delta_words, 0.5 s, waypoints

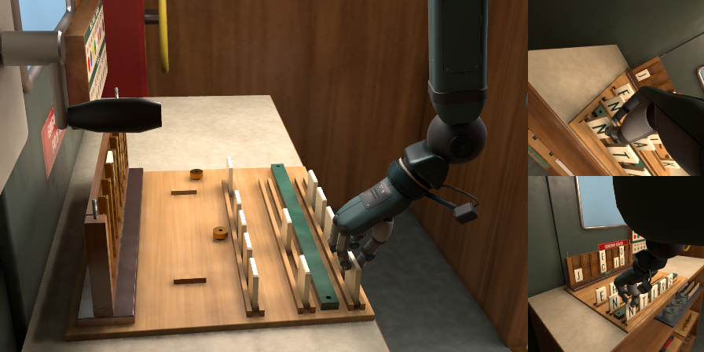R 148 520 802, -5 97 22, -98 0 -22, 0, tips 15 37 124, 16 56 125, 6 44 72. Base. Camera 597, 1 43 90, 100 -3 0

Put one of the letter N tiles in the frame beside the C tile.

R left 41 up 80 away 11 cw 1t501509497i502491497m500500495 B500500500
